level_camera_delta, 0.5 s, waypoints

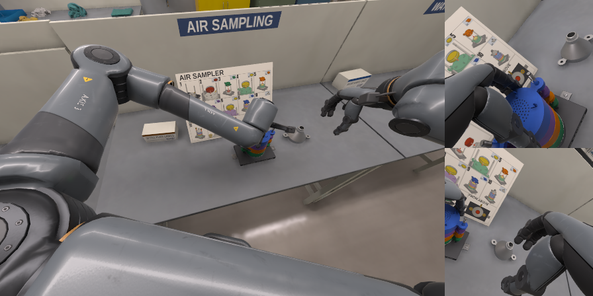R 329 313 322, 0 100 1, 2 -1 100, 58, tips 17 10 123, 27 83 124, 6 84 125, -13 40 67. L 152 454 392, 5 100 0, -26 2 -96, 86, tips 17 6 124, 28 -96 126, 6 -95 125, -14 -42 56. Base. Camera 587, 0 81 58, 100 0 0

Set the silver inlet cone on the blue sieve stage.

R502508508500502500496t500502500i500498500m500498500r500500500 L487462500500503500507t500502499i500496499m500492500r500501504 B500500500
